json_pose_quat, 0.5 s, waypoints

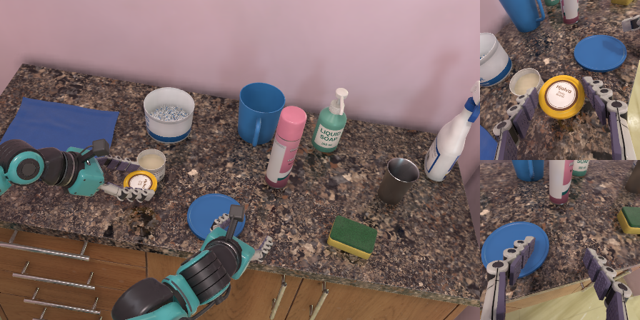R 695 -37 64, 73 37 -58, 38 -92 -10, 76. L 574 184 81, 80 -13 -58, -15 -99 0, 70. Camera 252 -412 903, 48 47 -74, 78 -61 12
{"right": {"position": [0.695, -0.037, 0.064], "rotation": [0.135, -0.875, -0.150, -0.440], "gripper": 0.076}, "left": {"position": [0.574, 0.184, 0.081], "rotation": [0.036, 0.887, -0.068, 0.454], "gripper": 0.070}}

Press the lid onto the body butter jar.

{"right": {"rotation": [0.134, -0.875, -0.149, -0.440]}, "left": {"position": [0.630, 0.236, 0.117], "rotation": [0.027, 0.887, -0.049, 0.459], "gripper": 0.060}}
